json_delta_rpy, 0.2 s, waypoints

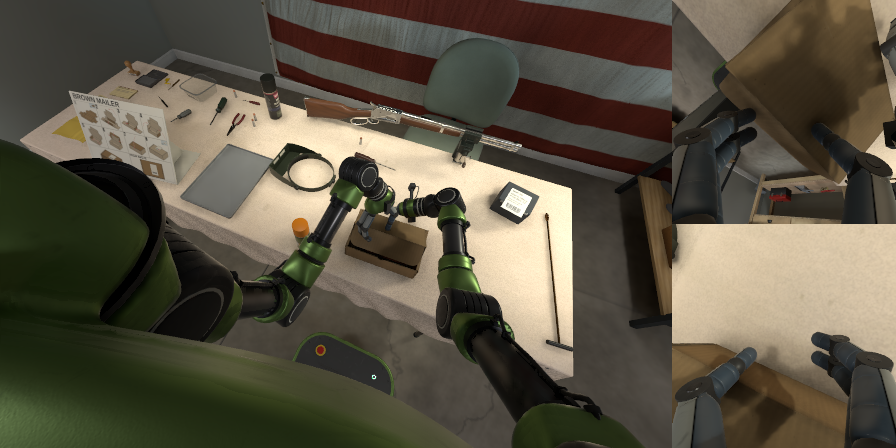R 664 31 805, 33 32 -89, 48 -87 -13, 60, tips 0 -39 145, 12 38 147, -12 38 147. L 495 67 919, -27 -17 -95, 77 -63 -11, 60, tips 0 39 146, 12 -38 147, -12 -37 146. Base. Head 24 60. Camera 95 28 1627, 45 20 -87, 41 -91 0

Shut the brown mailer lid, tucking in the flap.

{"right": {"position": {"x": -11.6, "y": -1.7, "z": -1.6}, "rotation": {"roll": 0.8, "pitch": 0.7, "yaw": 0.7}, "thumb": {"thumb_x": 0.0, "thumb_y": 0.3, "thumb_z": 0.2}, "index": {"index_x": 0.0, "index_y": -0.5, "index_z": 0.1}, "middle": {"middle_x": 0.0, "middle_y": -0.4, "middle_z": 0.0}}, "left": {"position": {"x": -6.7, "y": 0.6, "z": -7.0}, "rotation": {"roll": -4.9, "pitch": -8.3, "yaw": 1.9}, "grip": 0.47, "thumb": {"thumb_x": 0.0, "thumb_y": -1.6, "thumb_z": -0.4}, "index": {"index_x": 0.0, "index_y": 2.1, "index_z": -0.1}, "middle": {"middle_x": 0.0, "middle_y": 0.2, "middle_z": 0.0}}, "base": {"forward": 0.3, "left": 0.5, "turn_left": 0.0}, "head": {"pan": -0.1, "tilt": 0.0}}
